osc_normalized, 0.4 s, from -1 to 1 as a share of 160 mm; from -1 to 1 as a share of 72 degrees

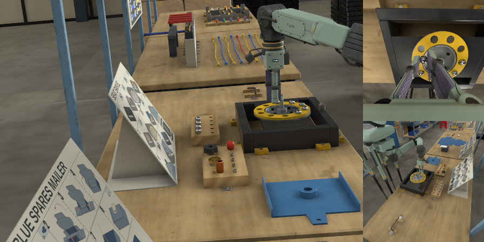R 629 -40 136, 1 0 -100, 0 -100 0, 17. Base. Camera 856 1699 614, 4 -96 -29, -100 -1 -9

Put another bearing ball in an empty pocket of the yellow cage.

[-0.147, 0.101, -0.189, 0.000, 0.000, 0.000, 1.00, 0.000, 0.000, 0.000]
